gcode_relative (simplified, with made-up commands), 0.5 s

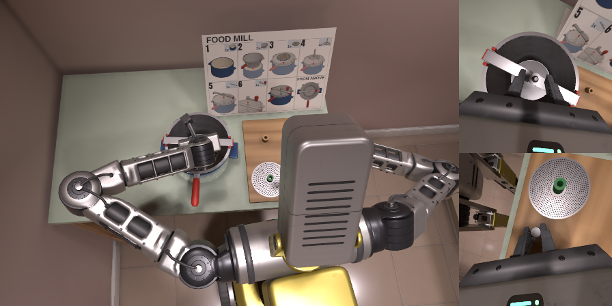R 261 -127 36, -16 44 -89, 94 35 0, 21. L 420 181 153, 54 3 -84, 5 -100 1, 40. Base. Camera 3 175 1149, 34 -8 -94, -19 -98 1

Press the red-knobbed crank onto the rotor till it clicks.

T1 G91 G1 X6.2 Y11.2 Z29.2 A0.1 B0.0 C1.0 S0.5
T2 G91 G1 X-13.3 Y0.8 Z22.1 A0.0 B0.0 C0.0 S40.2
